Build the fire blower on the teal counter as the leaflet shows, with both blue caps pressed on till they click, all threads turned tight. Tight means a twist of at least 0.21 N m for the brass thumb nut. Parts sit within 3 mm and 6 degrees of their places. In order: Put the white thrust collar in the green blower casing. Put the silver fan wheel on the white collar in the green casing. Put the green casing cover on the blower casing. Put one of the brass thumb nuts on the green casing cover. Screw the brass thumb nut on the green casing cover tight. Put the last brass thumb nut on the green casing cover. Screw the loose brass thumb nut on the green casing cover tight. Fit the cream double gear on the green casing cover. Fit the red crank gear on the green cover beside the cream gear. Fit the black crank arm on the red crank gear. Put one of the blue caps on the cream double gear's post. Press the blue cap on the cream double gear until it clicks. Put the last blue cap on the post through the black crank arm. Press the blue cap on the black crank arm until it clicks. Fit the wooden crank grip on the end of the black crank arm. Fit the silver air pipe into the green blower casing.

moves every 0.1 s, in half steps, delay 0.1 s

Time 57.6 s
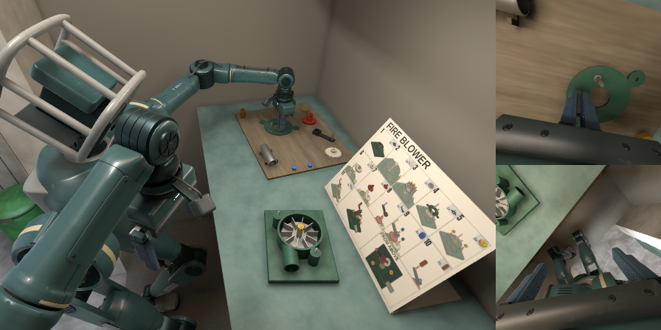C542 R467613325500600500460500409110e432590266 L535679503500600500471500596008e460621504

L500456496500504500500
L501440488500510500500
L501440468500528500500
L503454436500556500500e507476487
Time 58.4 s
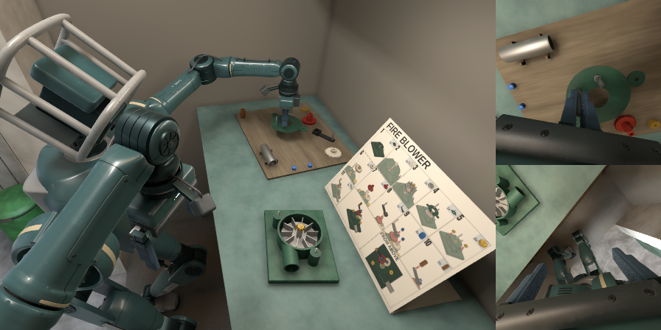C542 R467613325500600500460500409110e432590266 L536664485500600500526500597008e463615500

L504484390500596500500e532486466
L504486390500596500500e536488461
L505486392500596500500e536486457
L505486392499596498500
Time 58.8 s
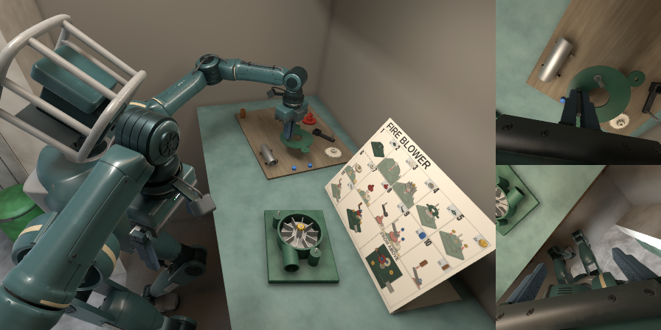C542 R467613325500600500459500409110e432590266 L537661462499600500583500556008e470612493

L504486390499596498500
L505486392499596498500
L505484392499598498500e538490438
L505484392500598500500e536488430
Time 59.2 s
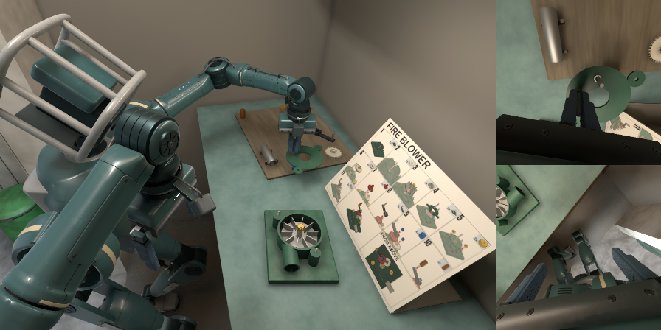C542 R467613325500600500460500409110e432590266 L538659438500600500599500489008e478611482

L504484390499596498500e534492426
L504486390499596498500e532496423
L505486392499596498500e530498417
L505486392499596498500e528500409
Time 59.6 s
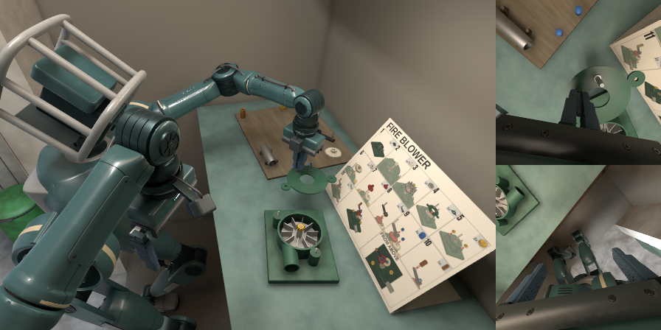C542 R467613325500600500460500409110e432590266 L539656415500600500568500426008e486609466

L505486392499596498500e520502407
L505486392499596498500e514502401
L504492402499586498500e508504406
L503502418497574499500e505508421
